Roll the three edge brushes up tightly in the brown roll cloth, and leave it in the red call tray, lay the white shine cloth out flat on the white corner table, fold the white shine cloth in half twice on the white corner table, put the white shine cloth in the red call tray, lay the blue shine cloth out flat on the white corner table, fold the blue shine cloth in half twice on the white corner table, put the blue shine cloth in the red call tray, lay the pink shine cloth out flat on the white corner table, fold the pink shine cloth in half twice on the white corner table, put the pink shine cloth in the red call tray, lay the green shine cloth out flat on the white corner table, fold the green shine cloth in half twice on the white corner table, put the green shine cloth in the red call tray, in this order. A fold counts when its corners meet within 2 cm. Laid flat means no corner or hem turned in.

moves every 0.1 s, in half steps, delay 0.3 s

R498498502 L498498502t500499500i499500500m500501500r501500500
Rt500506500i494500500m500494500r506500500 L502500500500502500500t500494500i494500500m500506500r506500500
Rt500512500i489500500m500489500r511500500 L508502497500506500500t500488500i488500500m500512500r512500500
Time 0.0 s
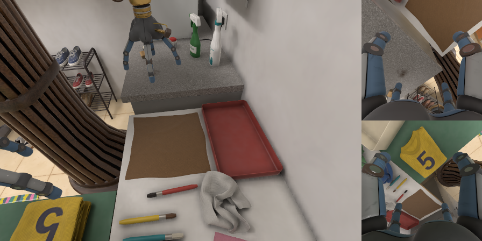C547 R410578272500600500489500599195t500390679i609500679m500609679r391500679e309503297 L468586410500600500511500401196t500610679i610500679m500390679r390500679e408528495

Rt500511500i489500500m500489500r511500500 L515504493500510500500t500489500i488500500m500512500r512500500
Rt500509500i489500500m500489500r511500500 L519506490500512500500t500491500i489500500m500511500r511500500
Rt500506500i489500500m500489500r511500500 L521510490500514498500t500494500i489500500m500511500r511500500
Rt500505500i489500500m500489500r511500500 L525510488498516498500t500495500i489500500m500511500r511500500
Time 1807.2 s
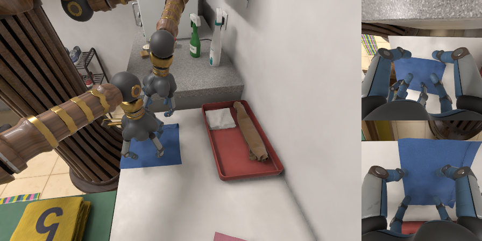C547 R463634340500600500563500577100t500441679i560500679m500560679r440500679e399547259 L471622382480598503562510578080t500550679i550500679m500450678r450500679e492525481

R496508500 L502508498e501504492
R496512500 L502512496e501504492
R496514500 L502512496
R496516500 L502516496498502500500
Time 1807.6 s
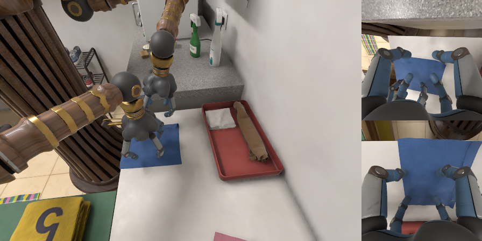C547 R463635340500600500563500577100t500441679i560500679m500560679r440500679e399548259 L472623382480598503562510578080t500550679i550500679m500450678r450500679e492525480

R496518500 L504518496
R496516502 L504518496500500500500
R496512502 L504518494
R498510500 L502520494
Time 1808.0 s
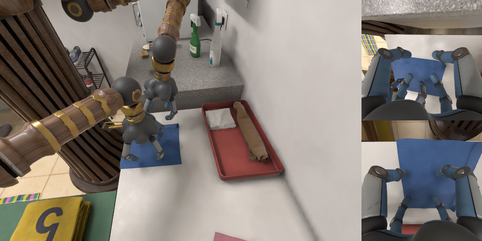C547 R462639340500600500563500577100t500441679i560500679m500560679r440500679e398550259 L472627381479598503562511577080t500550679i550500679m500450678r450500679e493528479

R498510500 L502518494
R498508502 L502516496
R498508502 L502516496
R498506502 L500514496e501506492
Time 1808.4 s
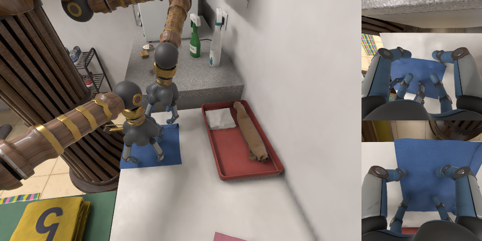C547 R462642339500600500563500577100t500441679i560500679m500560679r440500679e398552259 L473631379479598503562511577080t500550679i550500679m500450678r450500679e493531476

L498512498
R498504500 L500512498
L500514496
Ri500501501m499500501 L500512496
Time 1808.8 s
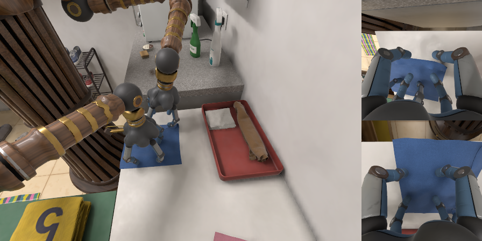C547 R462643340500600500563500577099t500441679i560500678m500560678r440500678e398553259 L474635378479598503562511577080t500550679i550500679m500450678r450500679e493533475

Rr500500501 L500510498
L498508500
L498508500
L498508500
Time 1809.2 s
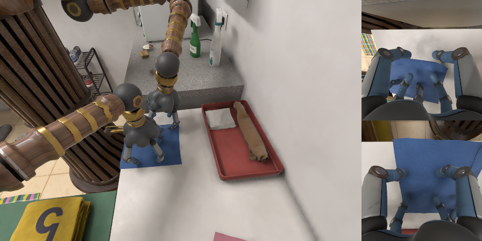C547 R462643340501600500563499578100t500441679i560500679m500560679r440500678e398553259 L474638377479598503562511577080t500550679i550500679m500450678r450500679e494535474

R498504502498500502500 L498506502
L498504502
L500502502
hold
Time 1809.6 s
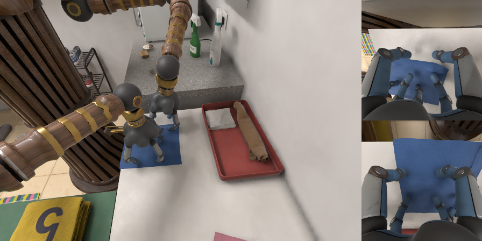C547 R462643340500600500563500578100t500441679i560500679m500560679r440500679e398553259 L474640377479598503562511577080t500550679i550500679m500450678r450500679e494536473

Rr501500500
Ri501500500
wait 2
R500506500
L498500502
R502508498m499501499
R504508498
R504508498m499501500r499501501
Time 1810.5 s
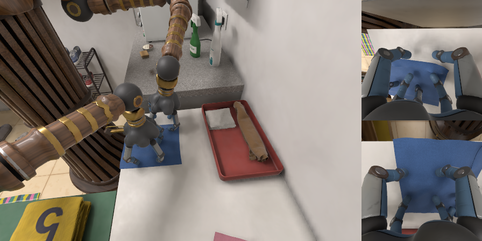C547 R462643339500600500563500578099t500441679i560500679m500559679r441500679e398553259 L474640377479598503562511577080t500550679i550500679m500450678r450500679e494537473

R502508498
R502508496i498500500r496501501
R502508494i498500501
R499508492i497500501r494501502
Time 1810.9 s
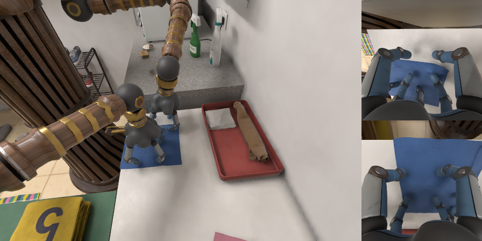C547 R463643339500600500563500578100t500441679i561500679m500560678r444499678e399553260 L474640377479598503562511577080t500550679i550500679m500450678r450500679e494537473

R499508492m499500501
R499510490r494500502
R499510490r494499501
R499510490r493499501
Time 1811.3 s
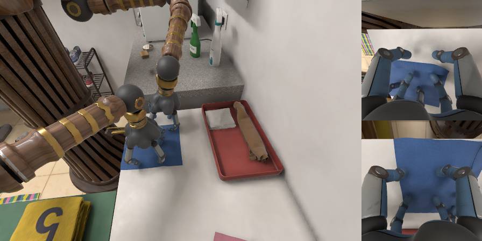C547 R463643338500600500563500578100t500441679i560501679m500560679r443501678e398553259 L474640377479598503562511577080t500550679i550500679m500450678r450500679e494537473

R499510490r493498501
R499510490
R499510490i499498500
R499510490m499499500
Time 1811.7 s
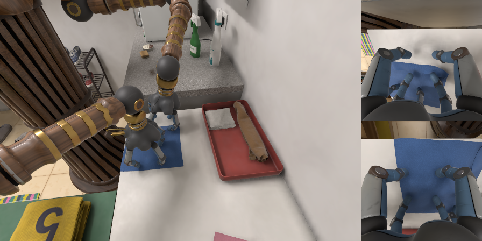C547 R464643336500600500563500578100t500441679i559501679m500561679r440501679e396553258 L474640377479598503562511577080t500550679i550500679m500450678r450500679e494537473

R499510492r496498502
R500510494m499498500r497498502
R500510494
R498510496i500499500
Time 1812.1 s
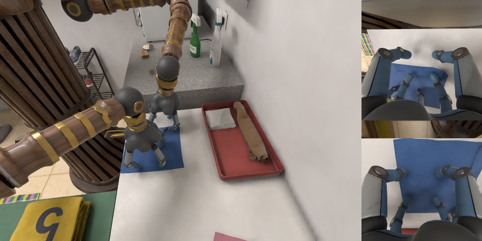C547 R464643334500600500563500578100t500441679i559500679m500560679r439501679e396553258 L474640377479598503562511577080t500550679i550500679m500450678r450500679e494537473

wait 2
R498510496i501499500
Rr496497501 L498500502
R498510494
R498510494m500500501
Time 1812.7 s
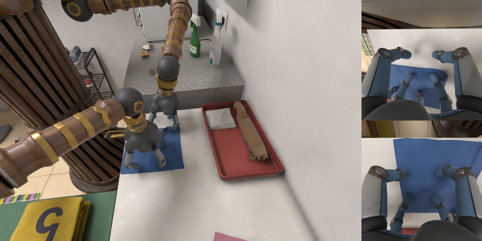C547 R464643334501600500563500578099t500441679i559500679m500559679r440501679e395552258 L474640377479598503562511577080t500550679i550500679m500450678r450500679e494537473

R497510492i500499501 L498498502
R497512492 L498498504
R495512492i500499501 L498500504
R497512492m499499500r497499501 L498500504500498500500
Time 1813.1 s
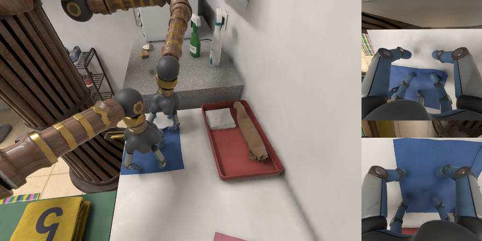C547 R464643333501600500563500578099t500441679i560500678m500560679r440499679e395552257 L474640377479598503562511577080t500550679i550500679m500450678r450500679e494537473

R497514492
R497514490498502504500
R497514490 L498500504
R497514492
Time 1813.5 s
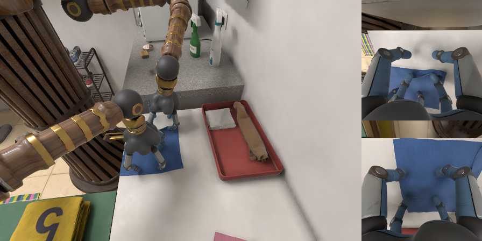C547 R464643332501600500563499578100t500441679i560500679m500560679r440499679e394553257 L473640378479598503562511578080t500550679i550500679m500450678r450500679e494537474

R497514492r496498501
R497514492e504502502
Re506504504 L498500502
R498516494m498499500
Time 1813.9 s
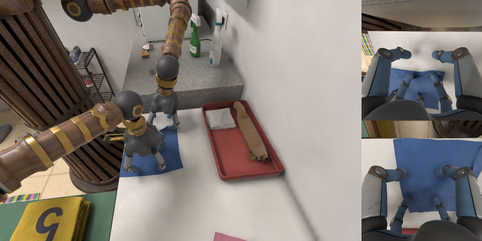C547 R464643331500600500563500578100t500441679i560500679m501560679r441500679e393553257 L473640378479598503562511578080t500550679i550500679m500450678r450500679e494537475

Rm498498500r495498501
hold
R496514496i499498500
Rt500499500 Lr501501500
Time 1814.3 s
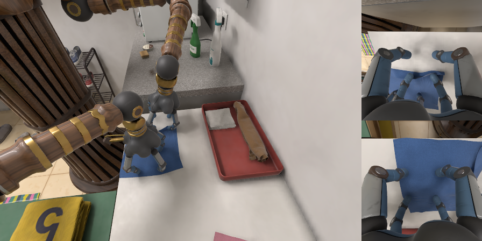C547 R464643330500600500563500578100t500441679i560500679m501560679r441500678e393552256 L473640379479598503562511578080t500550679i550500679m500450678r450499679e494537475

hold
Rm498498500r495498502 L500498498502500500500
L502498496r500502500
R498512496r495498502 L501500492
R498510496t500500501 L501500490
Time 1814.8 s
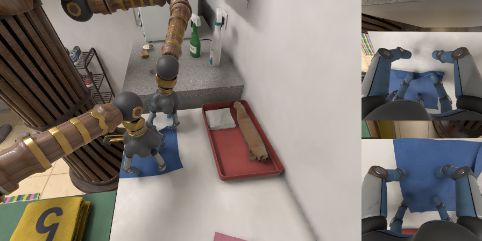C547 R464643330500600500563499578100t500440679i560500679m500560679r441500678e393552256 L473641378479598503562511578080t500550679i550500679m500450678r450499679e494537474

L501498488e501500482
Ri500500501 L501498490e499496484
R496510500m499500501r495498502e506506504 L501498492r500499500
Rt500500499 L502496494
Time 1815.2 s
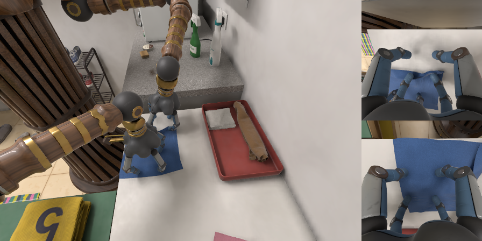C547 R464643329500600500563500578099t500440679i560499679m499559678r440500679e393552256 L474640376479598503562510578080t500550679i550500679m500450678r450501679e494537472

R498510500 L502490496
Rm501500500 L498488498
L498478498
Ri501501500m501501500r497499501 L498474500
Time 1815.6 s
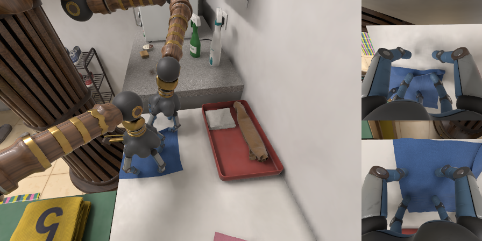C547 R464643329500600499563500577099t500440679i559499679m499559679r439499679e393551256 L475640374480598504562510578080t500550679i550500679m500450678r451500679e494535470

L500474500
L500478500t500497500i498500500m500502500r502500500
Rm501501501r498499501 L500486498500500498500t500491500i492500500m500507500r508500500
L502494496500500496500t500488500i489500500m500511500r512500500
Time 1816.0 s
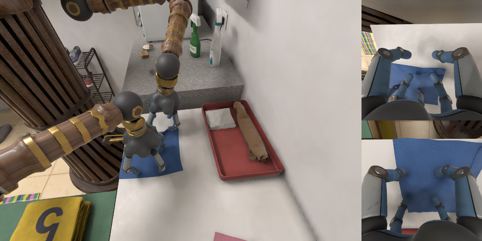C547 R464643329500600499563500577099t500440678i559499679m499559679r439499679e393551256 L474635374480598503562510578080t500550679i550500679m500450678r451500679e494533471

Rm502501501 L506496494500500494500t500488500i488500500m500511500r512500500
Rr498500500 L507496493499500492500t500488500i488500500m500511500r512500500
Rm502502500 L507496493497500490500t500495500i490500500m500511500r505500500
Ri501502500 L507496491497500488500t500495500i495500500m500504500r505500500
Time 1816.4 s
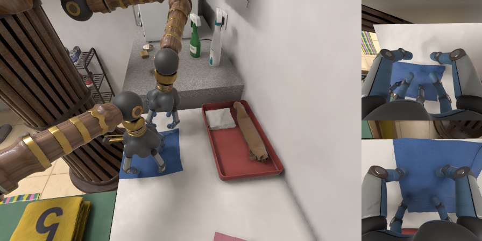C547 R464643329500600499563500577099t500440678i560499679m499559679r439499679e393551256 L475633373482598503562509578063t500540679i542500679m500458679r459500679e493531470

Ri501502501 L509496491499500486500i496500500m500505500r504500500
Rr499499501 L509496491499502486500t500497499i497500499m500502499r504500499
L509496493497500488500t500493497i491500496m500509496r509500496
Rm501501501r499499501 L508498495497500490500t500499500i499500500m500501500r501500500
